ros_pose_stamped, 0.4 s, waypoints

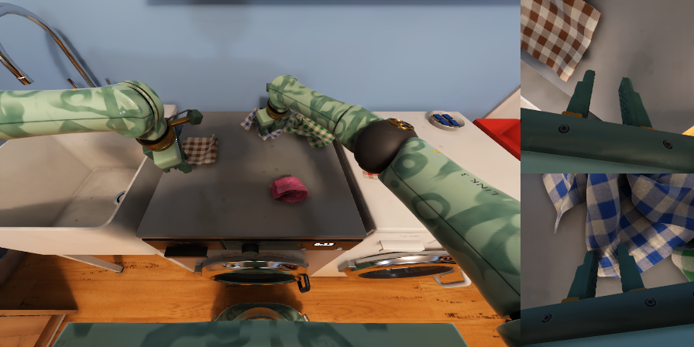R 714 -21 873, 35 22 -91, 49 -87 -2, 25. L 490 208 939, 29 -1 -96, -90 -36 -26, 31. Base. Head 0 52. Camera 171 1 1297, 62 0 -79, 0 -100 0
right_pose: {position: {x: 0.7138, y: -0.0215, z: 0.8733}, orientation: {x: -0.947, y: -0.244, z: -0.200, w: 0.064}}
right_gripper: {position: 0.0249}
left_pose: {position: {x: 0.4899, y: 0.2084, z: 0.9390}, orientation: {x: -0.814, y: 0.562, z: -0.123, w: 0.077}}
left_gripper: {position: 0.0310}
base: {forward: 0.0000, left: 0.0000, turn_left: 0.000}
head: {pan: 0.001, tilt: 0.902}

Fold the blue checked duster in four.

right_pose: {position: {x: 0.7136, y: -0.0214, z: 0.8648}, orientation: {x: -0.947, y: -0.244, z: -0.201, w: 0.063}}
left_pose: {position: {x: 0.4897, y: 0.2080, z: 0.9393}, orientation: {x: -0.814, y: 0.562, z: -0.124, w: 0.077}}
base: {forward: 0.0000, left: -0.0001, turn_left: 0.000}
head: {pan: 0.004, tilt: 0.902}
